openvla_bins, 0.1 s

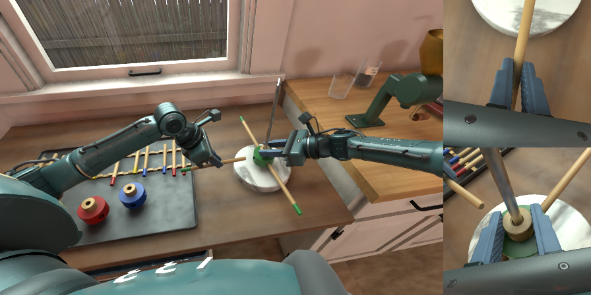R 136 4 633, -79 4 62, 46 -63 63, 30. L -12 42 606, 50 50 70, 26 69 -68, 11. Base. Head 21 45. Camera 554, 0 -71 -71

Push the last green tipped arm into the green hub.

128 128 128 128 128 128 47 132 130 131 128 128 128 0 128 128 128 128 128
